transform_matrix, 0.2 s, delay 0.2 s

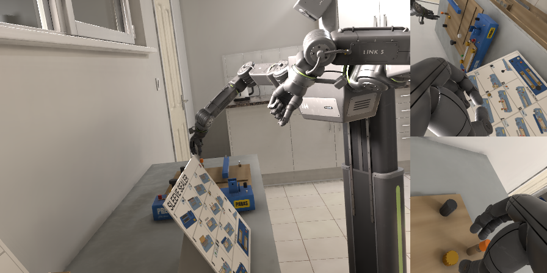R 309 -670 119, 0 1 -100, 10 -100 0, 33, tips 12 16 104, 20 62 106, 6 62 105, -9 34 55, -18 33 50. L 471 268 368, 57 -2 -82, 34 92 21, 0, tips 15 -31 91, 16 -48 92, 6 -37 62, -8 -34 56, -18 -33 50. Base. Camera 1009 1031 535, -40 -90 -18, -90 42 -13
right matrix: 0.995 0.095 0.004 0.309 0.095 -0.995 0.005 -0.670 0.005 -0.005 -1.000 0.119; gripper: 0.033; thumb: 0.012 0.016 0.104; index: 0.020 0.062 0.106; middle: 0.006 0.062 0.105; ring: -0.009 0.034 0.055; little: -0.018 0.033 0.050
left matrix: -0.748 0.338 0.571 0.471 0.397 0.918 -0.023 0.268 -0.532 0.209 -0.821 0.368; gripper: 0.000; thumb: 0.015 -0.031 0.091; index: 0.016 -0.048 0.092; middle: 0.006 -0.037 0.062; ring: -0.008 -0.034 0.056; little: -0.018 -0.033 0.050
base: 0.000 0.000 0.000

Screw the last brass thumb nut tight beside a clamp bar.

right matrix: 0.999 0.034 -0.002 0.297 0.034 -0.999 -0.001 -0.688 -0.002 0.001 -1.000 0.073; gripper: 0.034; middle: 0.005 0.062 0.106
left matrix: -0.748 0.338 0.572 0.471 0.397 0.918 -0.023 0.268 -0.532 0.210 -0.820 0.368; middle: 0.006 -0.037 0.063; ring: -0.009 -0.034 0.056
